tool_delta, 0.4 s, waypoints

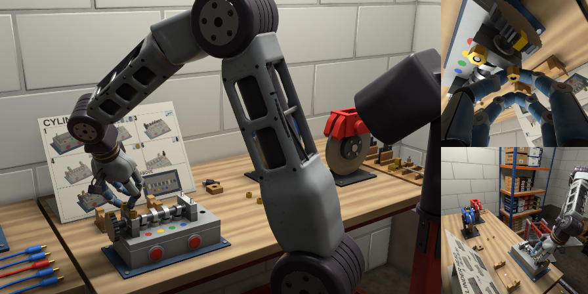R -222 451 1028, 15 88 45, -95 0 31, 10, tips 18 -14 146, 18 12 146, -18 5 145, -18 -4 145. Base. Camera 591, 0 30 95, 100 1 0

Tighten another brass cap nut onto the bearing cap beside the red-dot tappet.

R507487498555501600490t500533479i500456467m500460466r500541466 B500500500
